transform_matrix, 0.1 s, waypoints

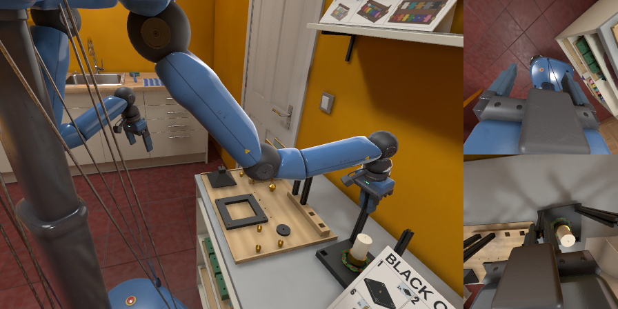R 502 -628 180, 19 -10 -98, -48 -88 0, 18. L 303 239 157, 20 2 -98, 10 -99 0, 94. Base. Camera -258 -640 671, 72 51 -48, 60 -79 6
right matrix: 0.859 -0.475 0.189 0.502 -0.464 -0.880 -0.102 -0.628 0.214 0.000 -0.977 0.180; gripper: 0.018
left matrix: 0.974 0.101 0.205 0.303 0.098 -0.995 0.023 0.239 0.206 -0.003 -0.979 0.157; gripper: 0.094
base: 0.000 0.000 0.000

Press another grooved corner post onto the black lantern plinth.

right matrix: 0.860 -0.476 0.183 0.501 -0.466 -0.880 -0.097 -0.628 0.207 -0.002 -0.978 0.181; gripper: 0.029
left matrix: 0.974 0.101 0.205 0.303 0.098 -0.995 0.023 0.239 0.206 -0.002 -0.978 0.157
base: 0.000 0.000 0.001
